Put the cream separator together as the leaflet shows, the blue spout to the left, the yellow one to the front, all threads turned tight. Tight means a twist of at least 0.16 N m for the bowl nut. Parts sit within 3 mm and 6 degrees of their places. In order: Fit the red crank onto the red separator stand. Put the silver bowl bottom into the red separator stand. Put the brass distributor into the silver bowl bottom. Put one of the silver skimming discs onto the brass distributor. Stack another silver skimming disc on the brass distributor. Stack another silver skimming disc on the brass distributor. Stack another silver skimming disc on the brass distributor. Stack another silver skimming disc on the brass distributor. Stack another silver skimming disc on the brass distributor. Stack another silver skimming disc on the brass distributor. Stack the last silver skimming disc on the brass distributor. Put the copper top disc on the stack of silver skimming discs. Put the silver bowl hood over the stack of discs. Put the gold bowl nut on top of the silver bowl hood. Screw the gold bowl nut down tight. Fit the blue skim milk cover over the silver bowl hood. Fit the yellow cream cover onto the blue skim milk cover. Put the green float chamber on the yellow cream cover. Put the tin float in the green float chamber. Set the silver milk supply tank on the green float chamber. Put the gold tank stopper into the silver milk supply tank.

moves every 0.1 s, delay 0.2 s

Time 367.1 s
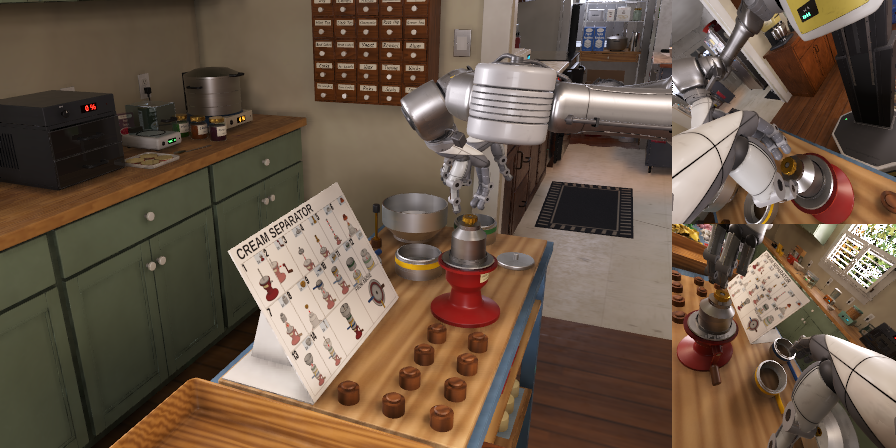C521 R579613600499600499402499479104t507473625i525632623m506631624r489631620e672575657 L562604539500600500421500439039t514477634i526421636m507421635r489457571e555538439

R450526494500506503500t500501500 L485501463501472500500e517487464
R450526494500506503500i500499500 L484502463500471500500e518488467
R449526494501506503500t499502501i500496502m500498501 L483502463500471500500e519488469
R449526493501507503500t500500499i500499500m501500500 L484501462500471500500
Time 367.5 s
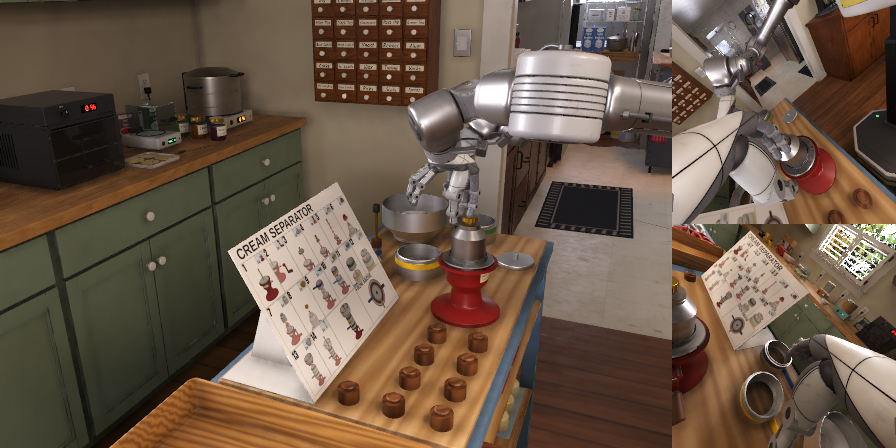C521 R557623597497600500401497488104t507475626i525627626m506627627r489628622e656585647 L555604523500600500452500412039t514477634i526421636m507421635r489457571e563533419

R449526493501507503500t500500499i500501500 L484501462500472500500
R449526493501506503500t500499499i500502499m500501499 L484501462500472501500
R449526494501506504500 L484502463500472501500
R451525494500506504500 L485502464500473500500
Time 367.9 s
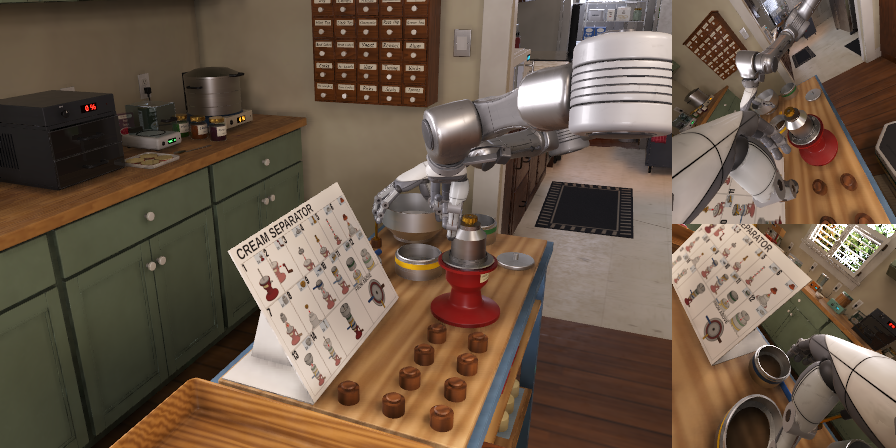C521 R536634594496600500400496497104t507477626i525625626m507627627r489628623e641592634 L548605508500600500492500400039t514477634i526421636m507421635r489457571e574528403

R454524494500506503500t500499500 L487501467501476500500
R463519495501505503500 L489501474500481501500
R473513496501504503500 L493501482500486501500
R486507498 L496501490
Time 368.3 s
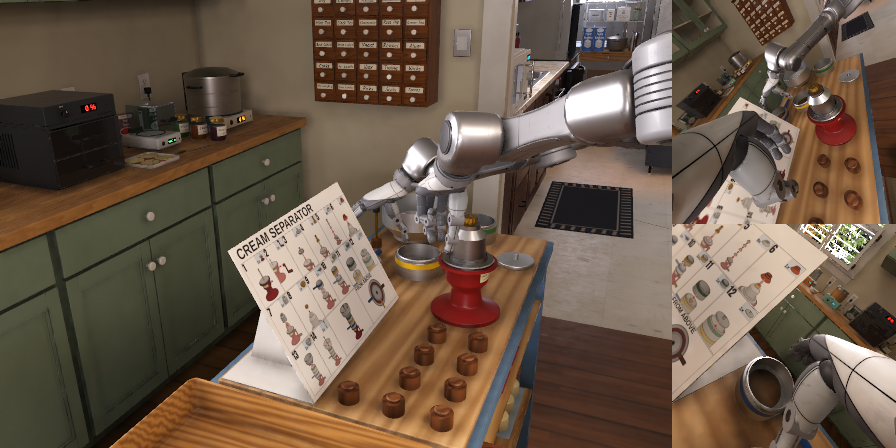C521 R515644592493600500400493505104t507476626i525626626m506627626r489628623e627594617 L542605494500600500531500405039t514477634i526421636m507421635r489457571e585528391

R495503499 L499500495500498500500
hold
hold
R499511496e502502495 Le492498506
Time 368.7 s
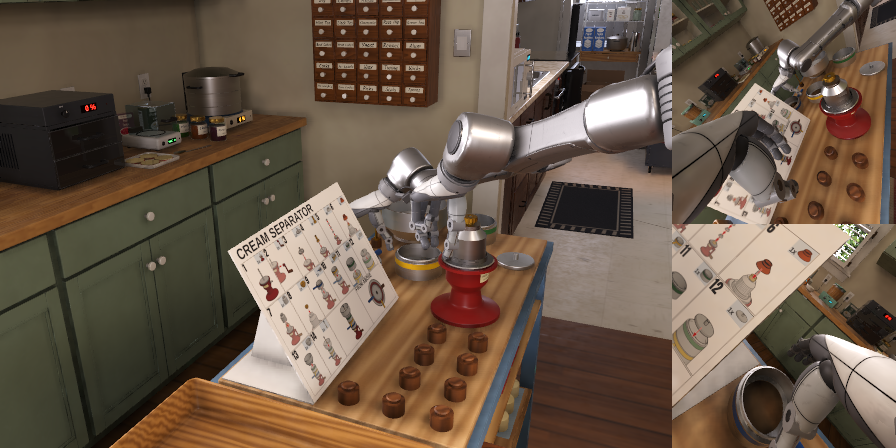C521 R508648591492600500401492508104t507475626i525626626m506627626r489628623e622595609 L540605489499600500543500410039t514477634i526421636m507421635r489457571e588528389

R498522493501500501500e501506489 L500501498
R499525494
R500522497
R501516499
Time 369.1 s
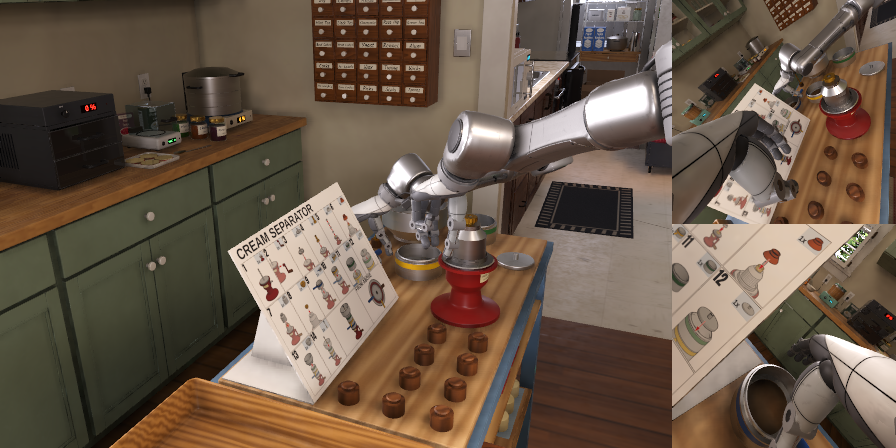C521 R507652590491600501401491508104t507475626i525626626m506627626r489628623e622595606 L541605489499600500543500410039t514477634i526421636m507421635r489457571e588527389

R501511499
R501505499
hold
hold
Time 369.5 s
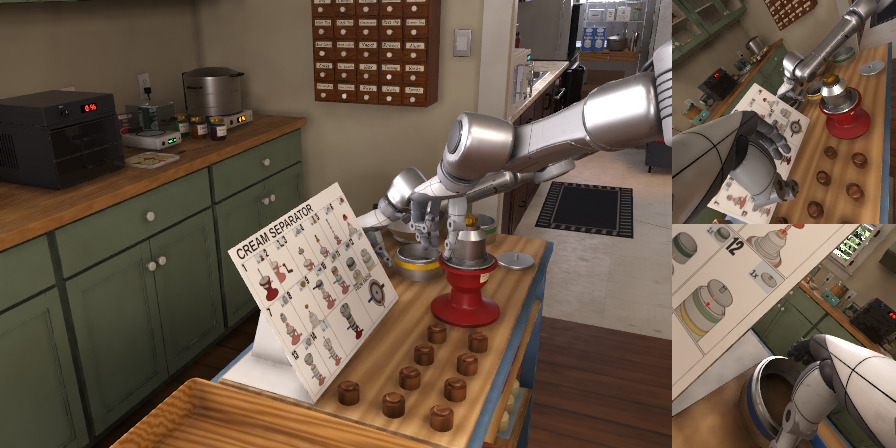C521 R507659589490600501401490508104t507475626i525626626m506627626r489628623e622598603 L541605489500600500543500409039t514477634i526421636m507421635r489457571e588527389

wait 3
Rt500504502i501496502m500497503r500494503
Rt502513506i501496503r500492504
Rt501507504m500497504
Rt501510503i500496502m500496503r500493503
